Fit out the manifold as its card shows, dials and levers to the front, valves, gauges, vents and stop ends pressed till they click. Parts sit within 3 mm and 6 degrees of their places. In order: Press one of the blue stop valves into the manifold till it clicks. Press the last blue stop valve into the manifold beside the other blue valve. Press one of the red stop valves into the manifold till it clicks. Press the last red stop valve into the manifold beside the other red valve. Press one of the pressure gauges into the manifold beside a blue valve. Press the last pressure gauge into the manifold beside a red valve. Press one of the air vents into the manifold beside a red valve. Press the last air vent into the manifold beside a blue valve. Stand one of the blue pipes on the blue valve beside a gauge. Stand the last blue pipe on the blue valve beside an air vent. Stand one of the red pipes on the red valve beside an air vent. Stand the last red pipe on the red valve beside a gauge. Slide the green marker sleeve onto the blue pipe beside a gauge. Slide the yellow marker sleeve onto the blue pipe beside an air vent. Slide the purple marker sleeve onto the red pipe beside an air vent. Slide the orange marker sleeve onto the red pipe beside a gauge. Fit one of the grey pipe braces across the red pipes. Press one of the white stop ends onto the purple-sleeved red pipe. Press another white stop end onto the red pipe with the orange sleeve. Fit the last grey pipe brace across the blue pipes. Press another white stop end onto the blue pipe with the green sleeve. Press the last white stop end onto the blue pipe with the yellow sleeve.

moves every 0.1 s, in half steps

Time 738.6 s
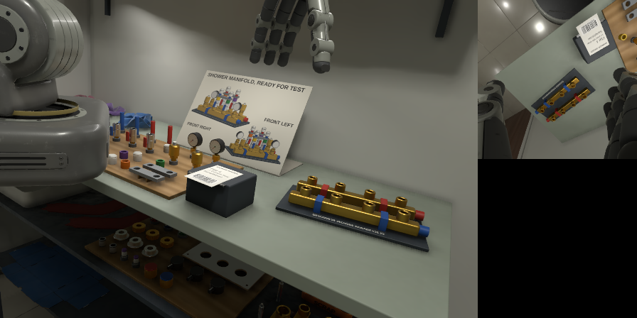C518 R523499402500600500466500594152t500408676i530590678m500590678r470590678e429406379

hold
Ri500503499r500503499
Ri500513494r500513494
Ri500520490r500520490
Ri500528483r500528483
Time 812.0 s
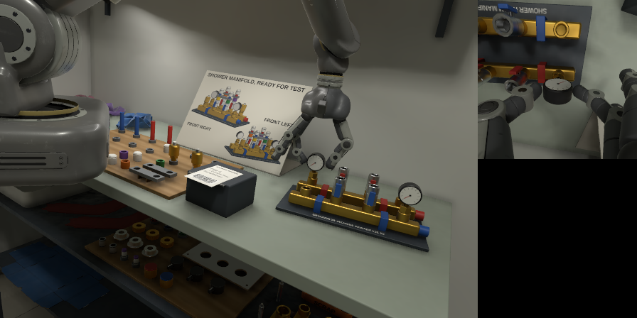C518 R556556452502600499408503539046t500464676i530598676m500534678r470598675e494436394

R498490500t500496500i500518489m500504500r500515491
R498470500t500496500i500519487r500516490
R481454505500502500500i500516488r500514490
R453450515500508500500r500512491
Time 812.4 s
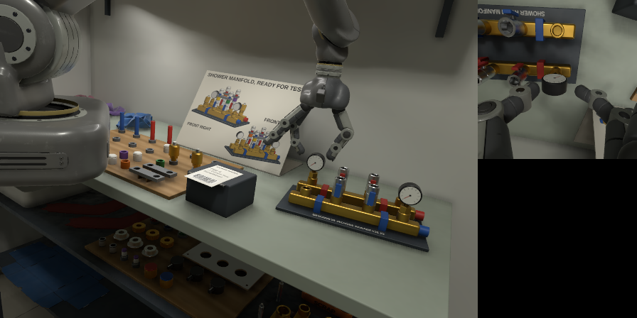C518 R553549452502600499408503540053t500461676i530619662m500537678r470616664e491433393

R427458524500514502500t500502500i500508494m500497500r500510492
R414474528500520502500t500510498i500501500m500485497r500502498
R408490529500524502500t500502500i500502498m500497500r500503497
R404498529500526502500t500511498i500498501m500485497r500499501
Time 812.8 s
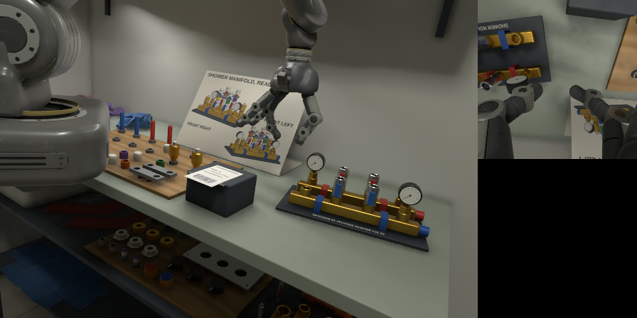C518 R534544459502600499416502554041t500466675i530622659m500529677r470620662e480425394

R404502531502526502500t500499501i500503498m500505502r500505496
R406506531502528500500t500498501
R406508529502530502500m500508502
R404510529502530502500r500503497
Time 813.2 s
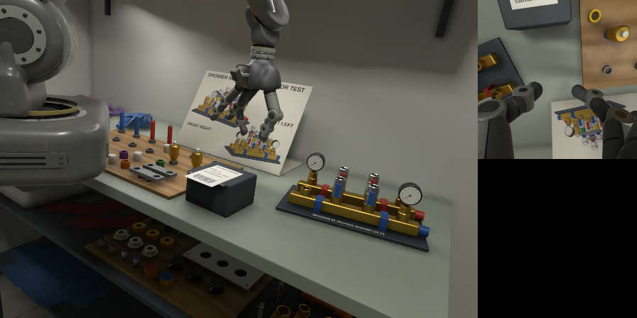C518 R512546466501600499430501572044t500465676i530624657m500533678r470623659e470419398

R406510529500528502500
R404510529502528502500
R406510529502528502500r500503497
R406512529502528502500
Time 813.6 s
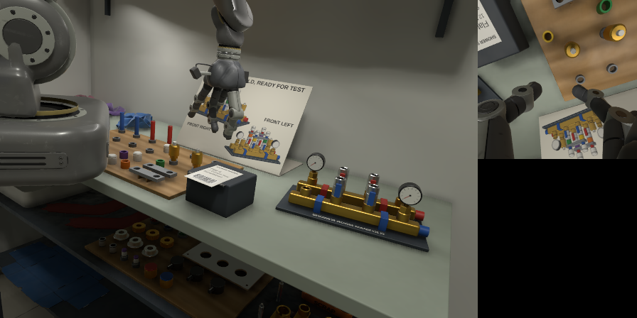C518 R491548472500600500448500585045t500465676i530624657m500533678r470622659e462417401

R406514531502528500500r500504496
R406516529502526500500
R408520527502522502500
R415524526502520502500
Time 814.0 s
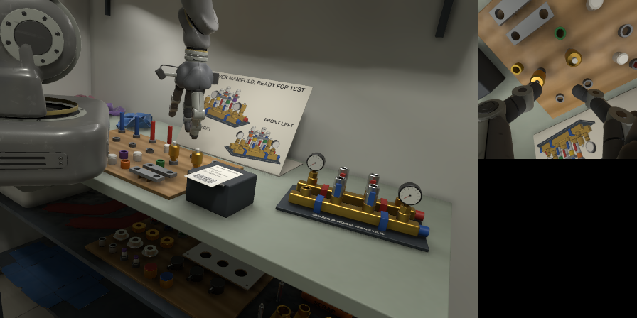C518 R471552479500600501466499594045t500464676i530624657m500533678r470622659e456416407

R432528521500514502500
R453528515500508500500
R476522508
R491510503
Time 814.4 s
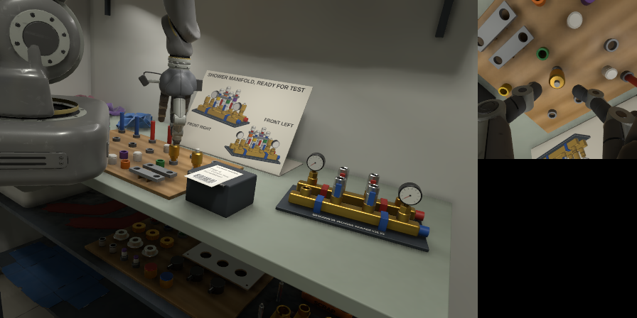C518 R462558482500600500471500596045t500464676i530624657m500533678r470622659e454418413

hold
hold
hold
R500518500
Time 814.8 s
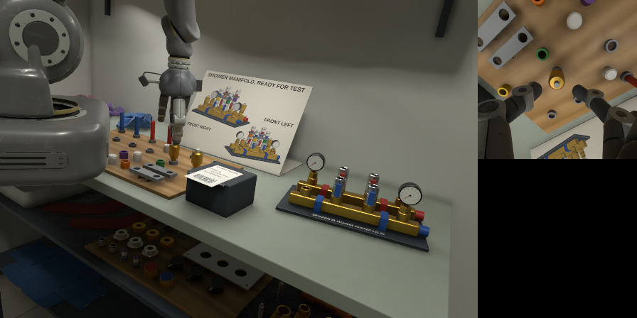C518 R462558482500600501471499596045t500464676i530624657m500533678r470622659e454418413

R500536498502500502500
R500542498
R500536498t500504500m500496500r500503498
R500524500t500503499i500499501m500495499r500502498
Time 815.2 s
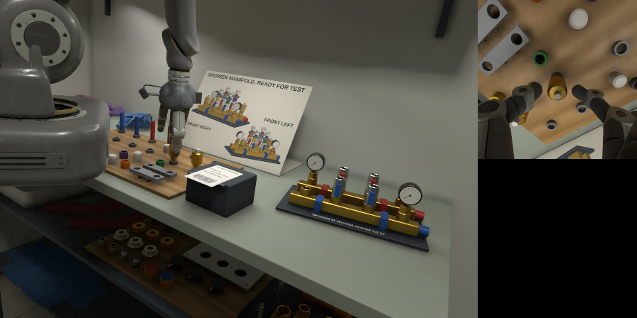C518 R462567481499600501471499596042t500466676i530624657m500532678r470623658e458421417

R500514500t500510498i500494505m500486496r500499501
R500508500t500507500i500501500m500494500r500501499
Rt500511501m500491501r500501499
Rt500501500i500503498m500500501
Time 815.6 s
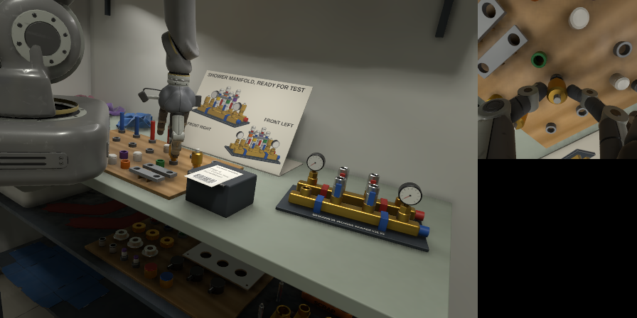C518 R461568482499600501471499596026t500474676i530624657m500523678r470622659e459422419

R500498500t500507497i500496503m500486495r500499501
Rt500515493i500493506m500474488r500496503
Rt500519492i500493506m500470486r500493506
Rt500521492i500492506m500469486r500491507
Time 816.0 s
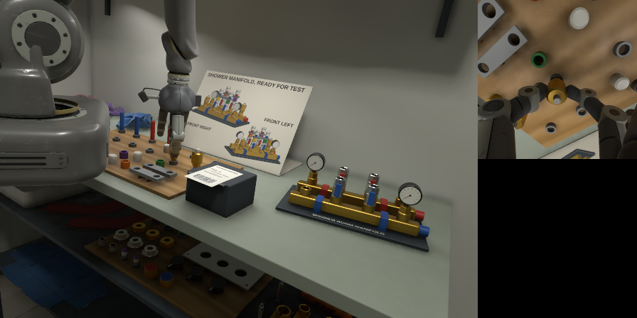C518 R461568482499600501471499596023t500475675i530618663m500521676r470617664e458422419

Ri500492506r500492506
R500496500i500492506r500493505
R500482500i500492505r500494504
R502464498i500492505r500495503
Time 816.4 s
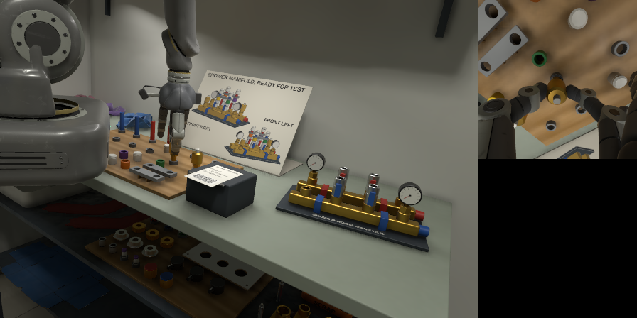C518 R462566482499600501471498596023t500475675i530608670m500521677r470608670e458421418

R509440495i500493504r500496502
R519422493i500493504r500496502
R545422485i500494503r500495502
R567432477498498500500i500495502r500495503
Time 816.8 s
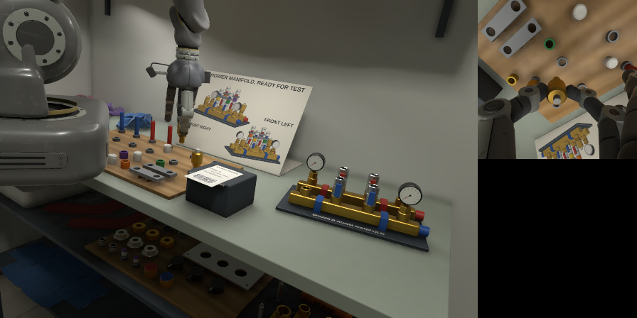C518 R469550479500600502470498596023t500475675i530600674m500521677r470602673e454415407

R582446471i500496502r500494503
R590458468500498502500i500496502r500495503
R595470467500496502500
R597478465
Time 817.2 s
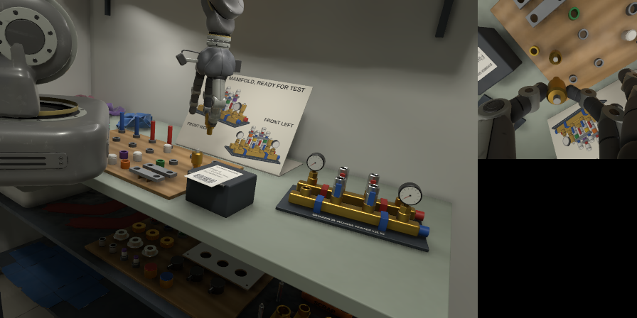C518 R489541472499600502468498595023t500475675i530596676m500521677r470597676e455413399

R597484465498496498500
R597486465
R599488466500496500500
R599488466
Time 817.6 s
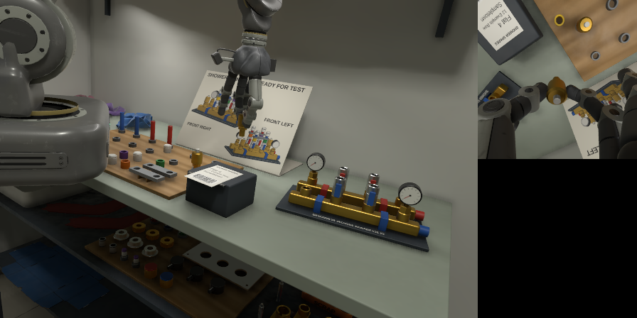C518 R510538464499600502465498594023t500475675i530596676m500521677r470597676e461415396

R599488466500496500500
R597488465500496498500
R597490465500496498500
R597488465500496500500
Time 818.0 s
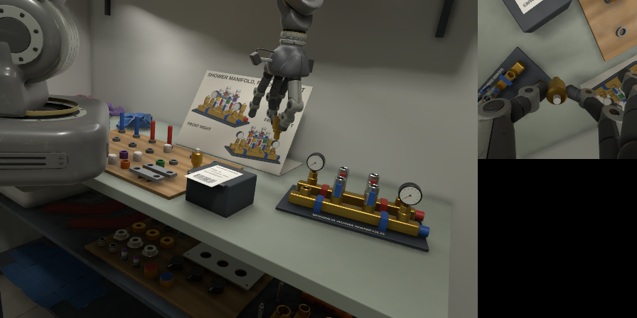C518 R532536456499600502462498592023t500475675i530595676m500521677r470597676e470419394

R599488466500496500500
R599488466500496498500
R597488465500496498500
R597488465
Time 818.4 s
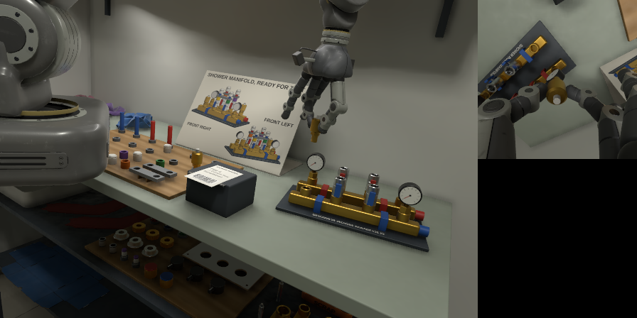C518 R554533449498600502459497591023t500475675i530595676m500521677r470597676e481425393

R597490465500496500500
R597490465
R597494465500496498500
R597498467
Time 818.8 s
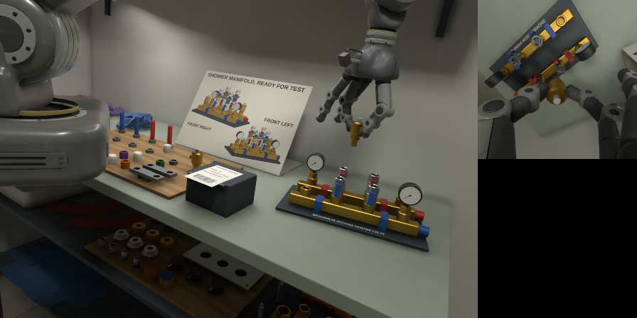C518 R576531441498600502456497590023t500475675i530595676m500521677r470597676e493435392

R599508466500498498500
R597518467500496498500
R588536468
R580552471500498498500
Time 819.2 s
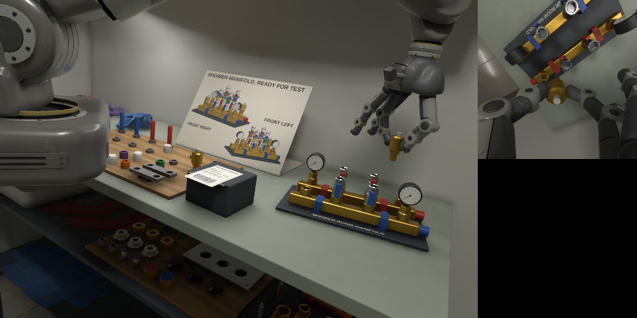C518 R596537433498600502455497589023t500475675i530595676m500521677r470597676e506451394

R562570480
R541580486
R519570495
R508550499
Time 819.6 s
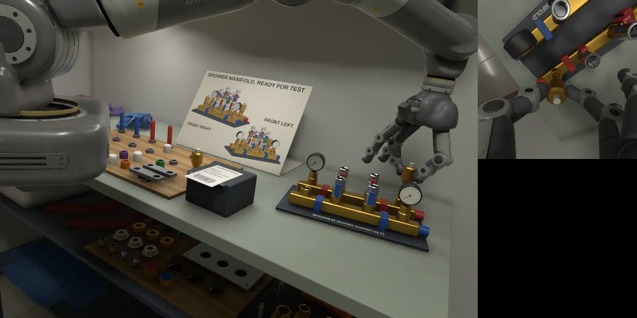C518 R604552431498600502454497589023t500475675i530595676m500521677r470597676e514467395

R502524500
hold
hold
hold
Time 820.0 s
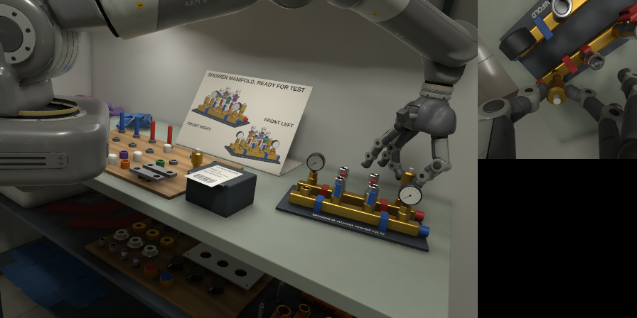C518 R604554431499600503454497589023t500475675i530595676m500521677r470597676e514467395

R500502500
R498506502
R496508501
R498508502
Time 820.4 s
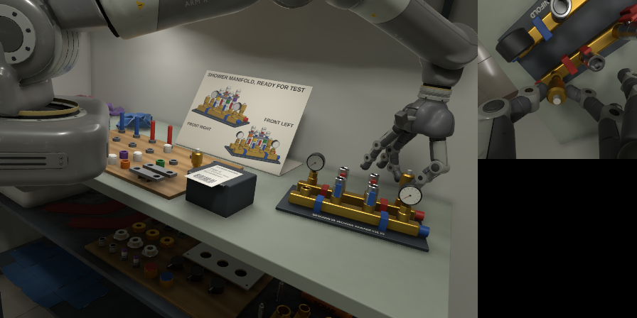C518 R604556431498600503454497589023t500475675i530595676m500521677r470597676e514467395

R500510500
R500510500
R500510500
R500510500
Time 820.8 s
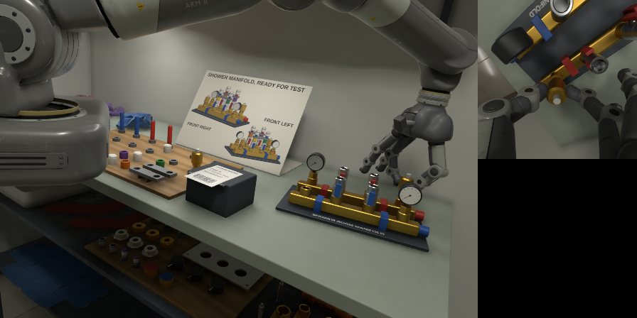C518 R604558431499600503454497589023t500475675i530595676m500521677r470597676e515468395

R500510500
R500510500
R500510500
R500510500
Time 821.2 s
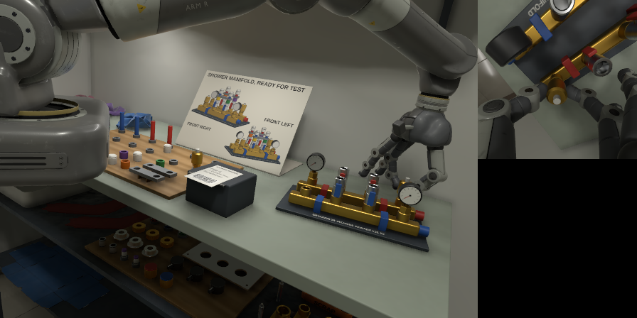C518 R604561431498600503454497589023t500475675i530595676m500521677r470597676e515469395

R500510500
R498512500
R498516500
hold
hold
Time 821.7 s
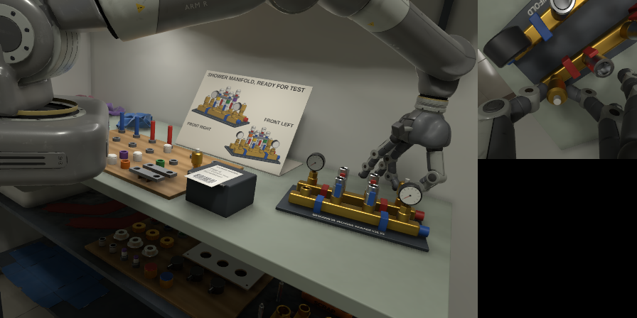C518 R604561431499600503454497589023t500475674i530595676m500521676r470597676e515469395

R500506500
R500498500
R500496500
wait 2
Rt500510497m500483494
Rt500501500m500499500
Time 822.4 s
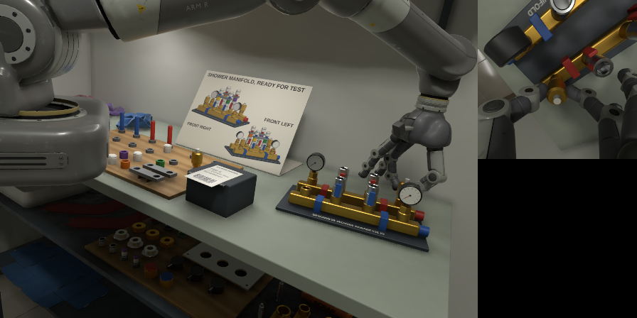C518 R604561431498600503454497589023t500475675i530595676m500521677r470597676e515469395

Rt500499500m500501500
Rt500498500m500502500
Rt500498499m500501499
hold
R498500500
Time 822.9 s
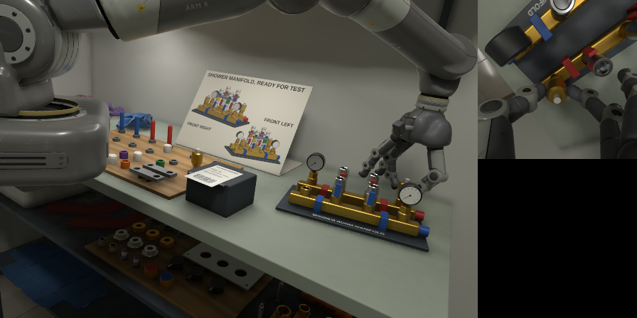C518 R604561431499600503454497589029t500472674i530595676m500524677r470597676e515469395

hold
R500488500t500498500m500503500
R498468500
R487446504t500495501i500512494m500507501r500512493
